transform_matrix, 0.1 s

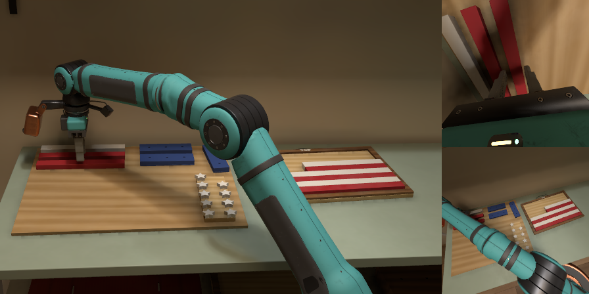R 555 823 52, 1 -3 -100, -95 -30 0, 37. Camera -910 201 823, 89 14 -43, 17 -98 5
matrix: 0.298 -0.954 0.006 0.555 -0.954 -0.299 -0.027 0.823 0.028 0.002 -1.000 0.052; gripper: 0.037

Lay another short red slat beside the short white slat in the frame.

matrix: 0.299 -0.954 0.007 0.555 -0.954 -0.299 -0.025 0.823 0.025 0.001 -1.000 0.050
